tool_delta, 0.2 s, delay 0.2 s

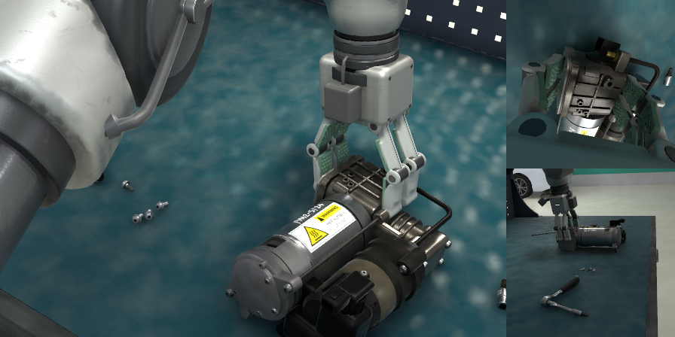R 133 509 644, 9 98 -15, 74 -16 -66, 75. Camera 576, 2 61 80, 100 -3 0

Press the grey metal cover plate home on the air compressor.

R498501503497500499491
